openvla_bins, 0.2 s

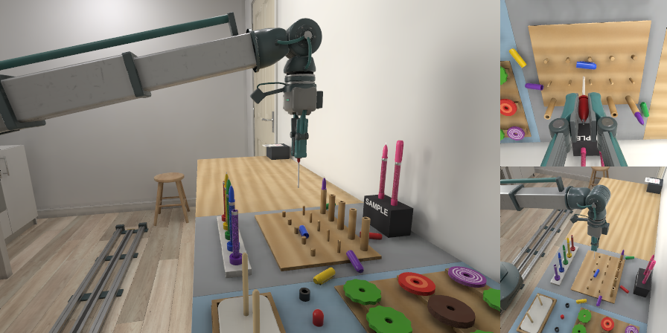R 109 -36 623, 2 98 22, -17 -21 96, 10. Base. Camera 1141, -2 -97 -22

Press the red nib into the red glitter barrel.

93 123 145 128 128 128 0 128 128 128
